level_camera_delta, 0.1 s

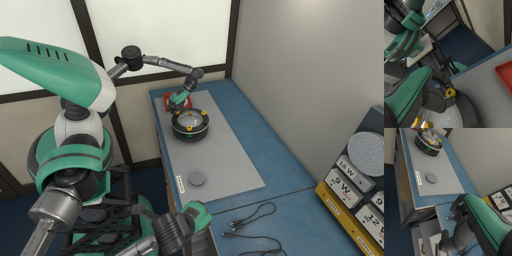R -13 649 291, 1 100 1, 50 -1 87, 30, tips 16 16 107, 16 78 107, 6 43 74, -10 40 66, -21 39 60. L -85 698 913, -1 100 0, 93 0 38, 17, tips 15 -31 124, 25 -62 125, 6 -64 125, -10 -42 56, -22 -41 52. Base. Camera 1605, -1 67 74, 100 1 0

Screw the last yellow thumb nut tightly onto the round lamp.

R500500500500500500501t500499501i500501500m500500500l500500500 L500499500500500500485t500492498i499505499m500504499r500499500l501500500 B500500500
